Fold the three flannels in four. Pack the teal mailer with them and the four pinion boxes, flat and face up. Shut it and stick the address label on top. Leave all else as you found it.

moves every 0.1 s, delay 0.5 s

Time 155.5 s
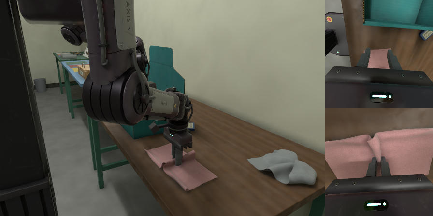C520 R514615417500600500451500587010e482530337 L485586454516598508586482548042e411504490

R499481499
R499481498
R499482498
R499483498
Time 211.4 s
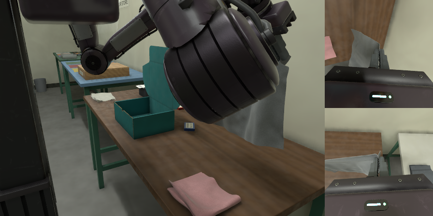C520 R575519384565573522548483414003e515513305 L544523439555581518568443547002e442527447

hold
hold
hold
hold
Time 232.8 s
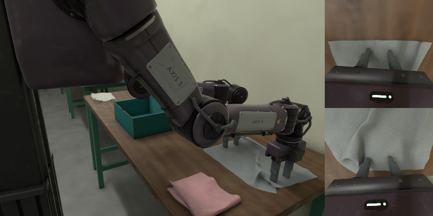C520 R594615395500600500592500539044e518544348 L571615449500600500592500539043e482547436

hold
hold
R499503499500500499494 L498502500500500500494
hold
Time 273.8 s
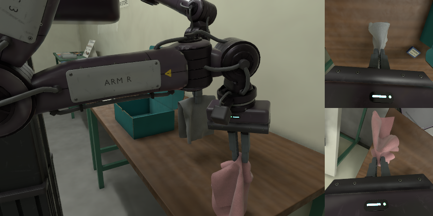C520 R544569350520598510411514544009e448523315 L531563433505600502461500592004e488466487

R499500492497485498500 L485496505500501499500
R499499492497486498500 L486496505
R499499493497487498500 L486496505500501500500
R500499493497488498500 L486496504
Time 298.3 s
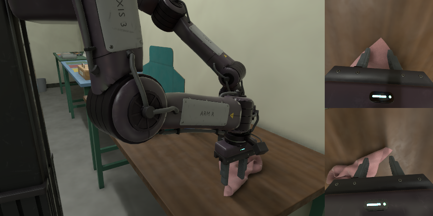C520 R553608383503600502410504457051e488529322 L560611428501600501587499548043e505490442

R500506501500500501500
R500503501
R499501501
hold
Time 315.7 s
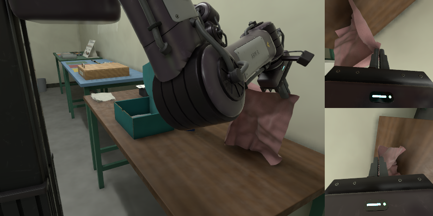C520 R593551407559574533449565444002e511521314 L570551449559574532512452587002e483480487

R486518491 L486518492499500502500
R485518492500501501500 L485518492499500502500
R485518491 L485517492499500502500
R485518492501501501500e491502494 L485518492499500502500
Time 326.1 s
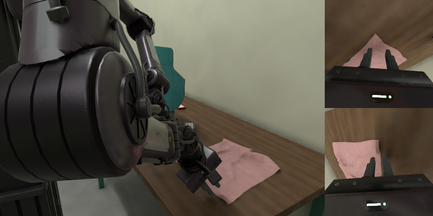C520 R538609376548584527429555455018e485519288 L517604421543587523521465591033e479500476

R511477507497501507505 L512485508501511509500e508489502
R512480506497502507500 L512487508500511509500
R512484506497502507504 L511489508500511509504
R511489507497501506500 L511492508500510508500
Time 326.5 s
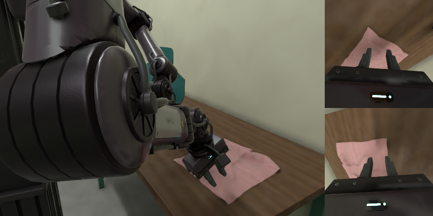C520 R541601378542588524425548454031e486519287 L520597423538591519534468588037e476497481

R512495507497501506500 L512496507500509507500
R514498508497501506500 L513499507500510505500
R516501509497501505500 L514501506500510504500
R519501511497501505500 L515501507500510504500
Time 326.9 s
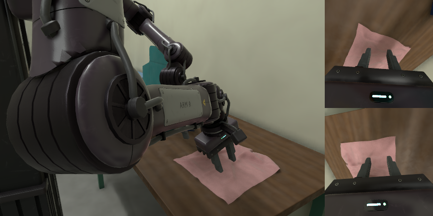C520 R547591380533592519420538454040e484522293 L526590426528595514553473580040e478493483

R520502511497501506500 L516502508500511505500
R520502512497501506500 L516502508499510505500
R519502512497501505500 L515502507499509504500
R518501511497501504500 L514502506500509503500
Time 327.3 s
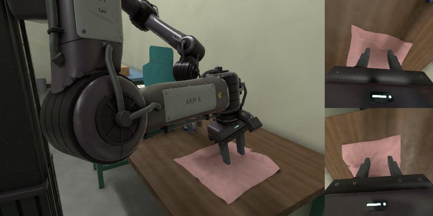C520 R553588383524596514416528454044e482527307 L532588430520598510567479571044e482490482

R515501508498501503500 L512501505500508503500
R513501506499501503500 L509501504500506502500
R508500504499501502500 L506500503500504501500
hold
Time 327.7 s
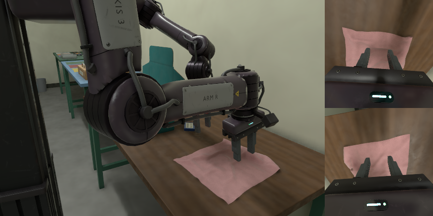C520 R562590388515598509413518454044e489529322 L539589433513599507579485559044e486487480

R499499500
hold
hold
R501505501499499501500 L499506500500499501500
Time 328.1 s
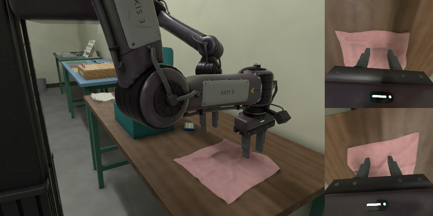C520 R569591393509599506411511455044e497527331 L545590436510599505586489549044e490486477

R502512502499497502500 L500513502499498503500
R503517503498497503500 L500518503498498503500
R503520503498497504500 L500520503498497503500
R503522503498496504500 L500522502498497504500
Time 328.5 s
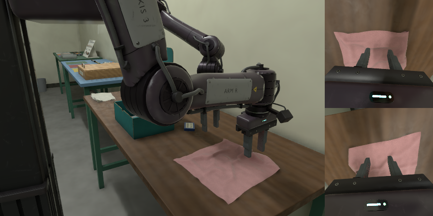C520 R570591393509599505411510455044e498527332 L546590436509599505587490548044e490486477

R503522502498496503500 L499522503498497504500e508508483
R502519501498497502500 L499520502498498502500
R501517501 L500517501499499501500
R500514501 L498514500
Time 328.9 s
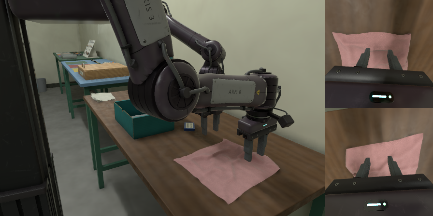C520 R571596394506600503412507452044e502525334 L546596437506600503586493550044e491489474

R499511500500500500500 L499511500
R499509499 L499509499
R499509499 L498509500
R499508499 L499508500
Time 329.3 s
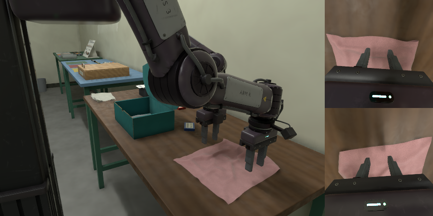C520 R573606395500600500415500447044e509522339 L547605438501600500584499554044e493493468

R499506499 L500507499
R498505499 L499506500
R499504499 L498504500
R499502499
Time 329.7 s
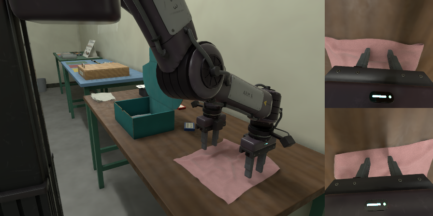C520 R573612396500600500415500447044e512520341 L546611439500600500584500554044e493496464

L499501499
hold
R498502499500500501494 L499501499499500500494
hold
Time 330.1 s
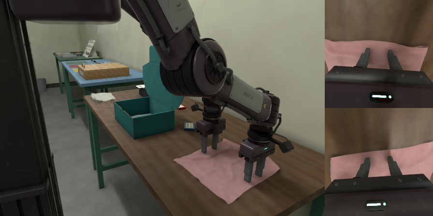C520 R573615396500600500415500447044e514519342 L547615439500600500584500554044e494498461

hold
hold
hold
hold
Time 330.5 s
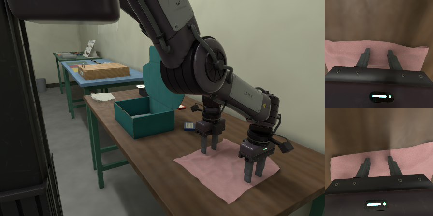C520 R573615396500600500415500447044e514519343 L547615439500600500584500554044e494498460

R498502498500499500494 L499501500500500500495
hold
hold
R498502498500500501495 L498501500500500500494
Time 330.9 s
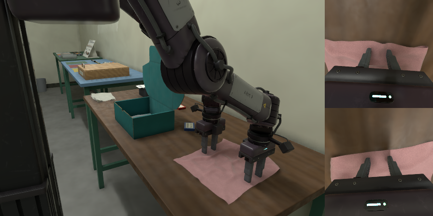C520 R573615396500600500415500447038e514518343 L547615439500600500584500554038e494498461

hold
hold
hold
R497502498500501500494 L499501500500500500494
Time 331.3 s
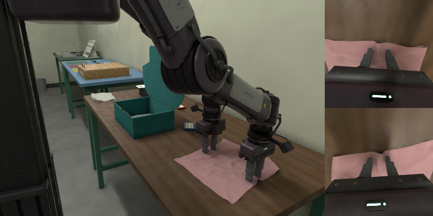C520 R574615396500600500415500447032e514518343 L547615439500600500584500554033e494498461

hold
hold
hold
R498502498500499500494 L498501500500499500494
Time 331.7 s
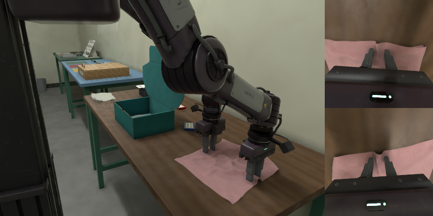C520 R574615396500600500415500447027e515518343 L547615439500600500584500554027e494498461

hold
hold
hold
R498502498500501501495 L499501499500500500495
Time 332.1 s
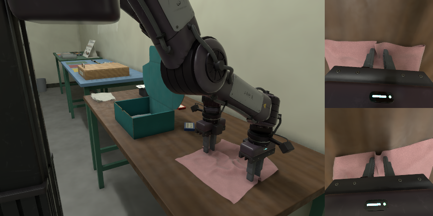C520 R574615396500600500415500447021e514519343 L547615439500600500584500554021e494498461

hold
R498502498500500500500
R497502498500500500496 L499501500500500500496
hold
hold
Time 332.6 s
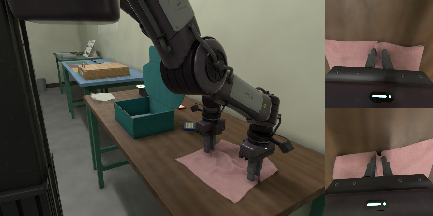C520 R574615396500600500415500447016e514519342 L547615439500600500584500555016e494498461

R498502499500500500495
R498502498500500500495
hold
hold
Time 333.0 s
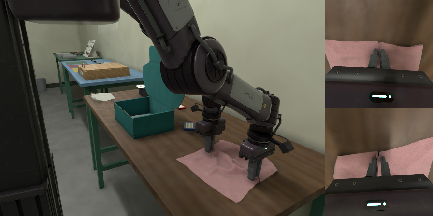C520 R573615396500600500415500447010e514519342 L547615439500600500584500555006e494498460

hold
hold
hold
hold
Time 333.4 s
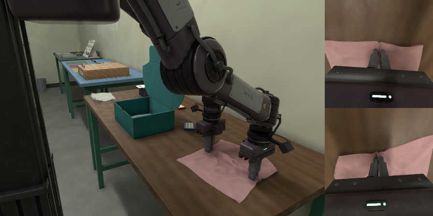C520 R573615396500600500415501447003e514519342 L547615439500600500584500555006e494498460

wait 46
R498501498 L498500500
R498499499 L498499500
R498498499 L499497500
R498495498 L499495500
R498492498 L499492500500500500495
R498490499 L498489500500501499500
R499487499501500499500 L498486500
R499484499501501498500 L499484501501501498500
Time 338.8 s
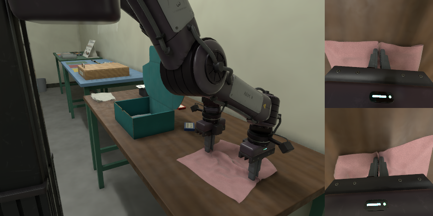C520 R573615396500600500415500447003e514519342 L547615439500600500584500555006e494498461

R499482499501501497500 L500482501502501497500
R499480500502501497500e490505495 L500481501502501497500
R499479499502501497500e490505496 L500479501502501497500
R499480499502501497500 L500479501502501497500
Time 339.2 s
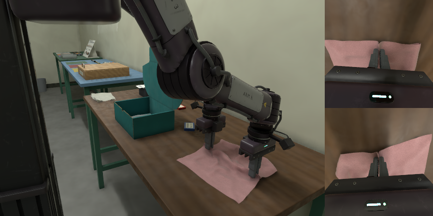C520 R573612396500600501415501447003e512520341 L546612439501600500584499554002e493496464

R500481499502501497500 L500480501502501498500
R500481500502501498500 L501481501501501498500
R500481500501501498500 L501482501501501497500
R500482501501501497500 L501482501502501497500e501489507
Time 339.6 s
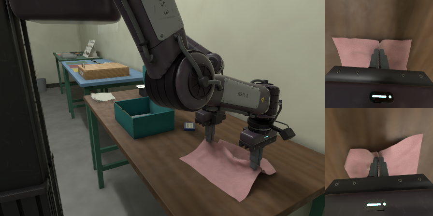C520 R573604396504600503414505449003e507523336 L547604439505600503585494552002e491492470

R501482500502501496500 L501481502503501497500
R502481500503501496500 L502481501502501497500
R502480500502501497500 L502481501502501497500
R502481501502501497500 L503481502502501496500
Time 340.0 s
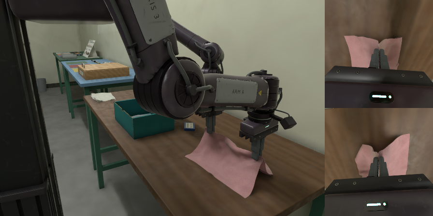C520 R574595395509599506414510450003e503525334 L547595440509599505585490551002e490488475

R502482502502501497500 L503481502502500496500
R502483501502500497500 L502482502502501497500
R502483501502500497500 L502484501502501497500
R502485500502501497500 L502486501502500497500
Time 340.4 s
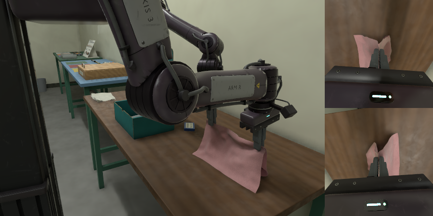C520 R574587396514599508414517452003e500526332 L549587441514599508585484549002e489484479

R501488500 L501488500502500498500
R501491500501501498500 L501490500502501498500
R500494500 L500494500
L499498500500500500500
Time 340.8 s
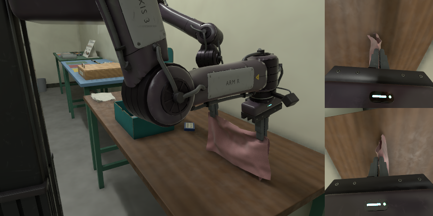C520 R576579397519598511414522453003e499527331 L550579442519598510585478548002e488480482

hold
hold
hold
hold
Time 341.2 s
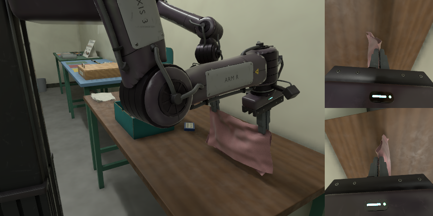C520 R577574397522597513415526455003e498527331 L551574442523597512585474546002e488478484

hold
hold
hold
hold
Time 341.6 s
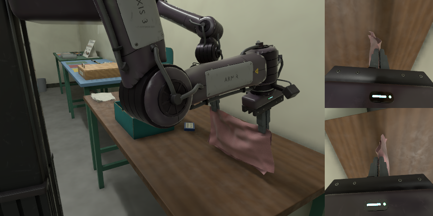C520 R577574397522597513415526455003e498527331 L551574442522597512585475547002e488478484

hold
hold
hold
hold
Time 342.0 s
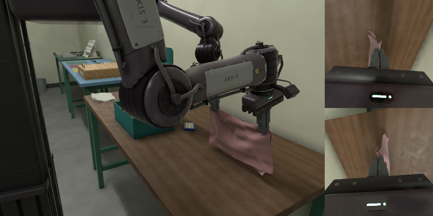C520 R577574397522597513415526455003e498527331 L551574442522597512585475547002e488478484

hold
R498503499 L498502499501500499500
R496506498501500499500 L496506498
R495508496501500498500 L494508496501500498500
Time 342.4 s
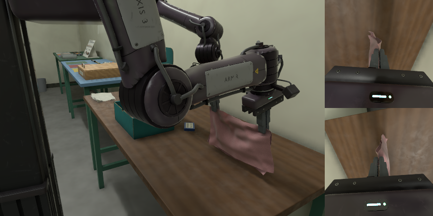C520 R577574397522597513415526455003e498527331 L551574442522597512585475547002e488478484

R494509496501500497500 L494509496501500497500
R493510496502500497500 L493510496501500497500
R493509495502500498500 L492509495501500498500
R492507495501499498500 L492507495501500498500
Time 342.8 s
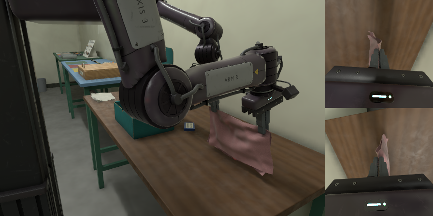C520 R576575397522597513415526455003e498527330 L551575442523597513585474547002e488478484

R491506495501500498500 L492506495501500498500e501501499
R490505494501500498500 L490505495501500498500
R490504494501500498500 L490503494501500498500
R489504494501500498500 L489504494502500498500
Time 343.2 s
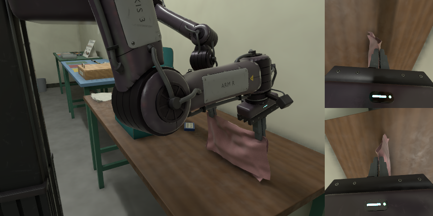C520 R574580395526595515416530456003e496528324 L548580441526595514584470546002e486481484

R488505494502500498500 L488505493502500498500
R489505493502500498500 L489505493501500498500
R490506494501500498500 L490505494501500498500
R490507495501500497500 L490507494502500497500
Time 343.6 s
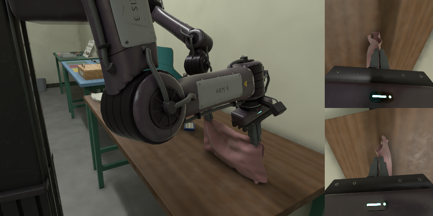C520 R570583393529594516417533456003e494528319 L544582439529594515583467546002e486482484

R490509494502500497500 L490509495502500496500
R490510494502500497500 L490510495502500496500
R490511495502500496500 L490511495502500496500
R491512494503500495500 L491512494502500496500
